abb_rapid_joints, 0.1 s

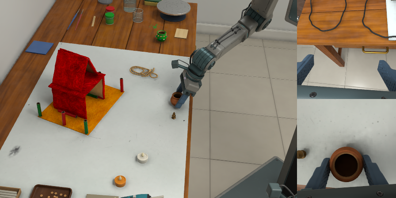R joints -28 23 116 3 -71 -131, 330 -393 785, 31 -23 -92, -58 -81 1, 54. L joints 21 10 89 30 -73 132, 705 250 952, 60 -33 -73, -67 -71 -23, 110. Torso joints 865. Camera 1249 515 1812, -50 -60 -62, -78 62 4
T_ROB_R: MoveAbsJ [-28.0,22.7,115.7,2.7,-70.8,-131.3], vmax, fine, tool0;
T_ROB_R: g_MoveTo 54.2;
T_ROB_L: MoveAbsJ [21.4,10.4,89.3,30.5,-72.6,132.3], vmax, fine, tool0;
T_ROB_L: g_MoveTo 110.0;
Set_torso [865.4];

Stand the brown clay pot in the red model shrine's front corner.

T_ROB_R: MoveAbsJ [-27.7,23.6,116.9,3.4,-72.1,-130.9], vmax, fine, tool0;
T_ROB_R: g_MoveTo 52.0;
